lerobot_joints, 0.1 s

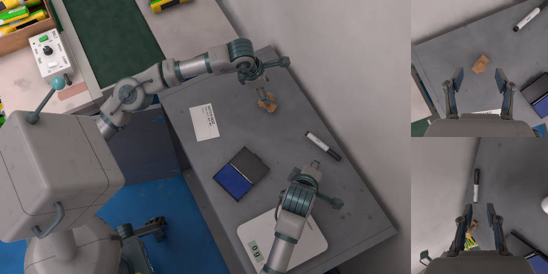R joints 121 21 -83 64 -92 61 103, 771 -47 519, 61 41 -68, -58 -36 -73, 30. L joints 136 20 -114 39 -61 79 -4, 763 229 526, 38 -14 -91, -36 -93 0, 66. Torso joints 146. Base. Camera 381 -246 1554, 13 37 -92, 91 -41 -3
{"right_j1.pos": 121.4, "right_j2.pos": 21.2, "right_j3.pos": -83.0, "right_j4.pos": 64.1, "right_j5.pos": -91.7, "right_j6.pos": 60.5, "right_j7.pos": 103.0, "right_grip.pos": 31, "left_j1.pos": 136.3, "left_j2.pos": 19.6, "left_j3.pos": -114.2, "left_j4.pos": 38.9, "left_j5.pos": -60.8, "left_j6.pos": 79.5, "left_j7.pos": -4.4, "left_grip.pos": 69, "t1.pos": 145.7, "forward.pos": 0.0, "left.pos": 0.0, "turn_left.pos": 0.0}

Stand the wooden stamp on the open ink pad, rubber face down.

{"right_j1.pos": 121.3, "right_j2.pos": 21.3, "right_j3.pos": -83.0, "right_j4.pos": 64.3, "right_j5.pos": -91.7, "right_j6.pos": 60.5, "right_j7.pos": 103.1, "right_grip.pos": 31, "left_j1.pos": 134.7, "left_j2.pos": 20.1, "left_j3.pos": -114.5, "left_j4.pos": 41.3, "left_j5.pos": -61.6, "left_j6.pos": 76.6, "left_j7.pos": -2.5, "left_grip.pos": 69, "t1.pos": 145.4, "forward.pos": 0.1, "left.pos": 0.0, "turn_left.pos": 0.0}
